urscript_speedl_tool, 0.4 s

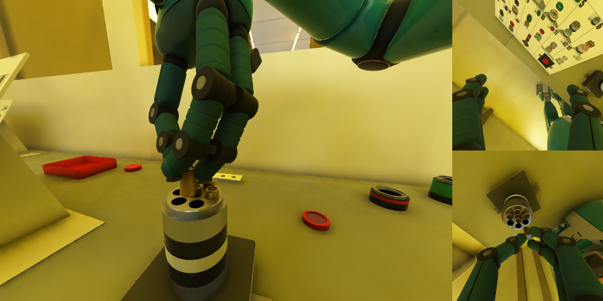R -31 30 109, -8 95 -30, 76 -14 -64, 1, tips 0 -10 146, 12 10 148, -12 6 146. L -404 -116 8, -10 97 22, 92 0 40, 126, tips 0 75 145, 12 -74 147, -12 -74 147. Base. Camera 192, 0 22 98, 100 0 0

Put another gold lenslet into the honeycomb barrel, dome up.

speedl(in_tool([0.013, -0.003, 0.019, 0.00, 0.00, 0.00]), a=5) # right
rq_move(255) # right
set_thumb([0.000, 0.000, 0.000]) # right
set_index([0.000, 0.000, 0.000]) # right
set_middle([0.000, 0.000, 0.000]) # right
speedl(in_tool([0.000, 0.000, 0.000, 0.00, 0.00, 0.00]), a=5) # left
rq_move(0) # left
set_thumb([0.000, 0.000, 0.000]) # left
set_index([0.000, 0.000, 0.000]) # left
set_middle([0.000, 0.000, 0.000]) # left
set_base([0.000, 0.000, 0.000])
